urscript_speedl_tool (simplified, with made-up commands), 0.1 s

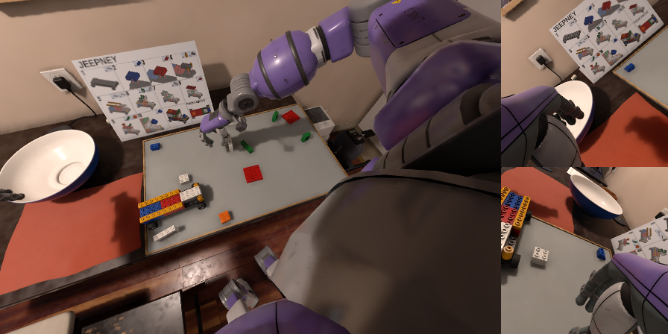R -120 478 363, 1 100 -1, -100 1 6, 28, tips 15 26 125, 23 68 125, 6 68 125, -10 40 66. L -525 364 68, 0 100 0, 19 0 -98, 96, tips 15 12 123, 21 -106 124, 4 -106 125, -13 -107 122. Base. Head -41 61. Camera 586, 0 87 48, 100 0 0

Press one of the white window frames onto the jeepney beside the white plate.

right: speedl(in_tool([-0.108, -0.055, 0.016, -0.02, -0.01, -0.44]), a=5)
right: rq_move(181)
right: set_thumb([0.000, 0.000, 0.000])
right: set_index([0.000, 0.000, 0.000])
right: set_middle([0.000, 0.000, 0.000])
right: set_ring([0.000, 0.000, 0.000])
left: speedl(in_tool([0.000, 0.000, 0.000, 0.00, 0.00, 0.00]), a=5)
left: rq_move(0)
left: set_thumb([0.000, 0.000, 0.000])
left: set_index([0.000, 0.000, 0.000])
left: set_middle([0.000, 0.000, 0.000])
left: set_ring([0.000, 0.000, 0.000])
set_base([0.000, 0.000, 0.00])
set_head([0.00, 0.00])
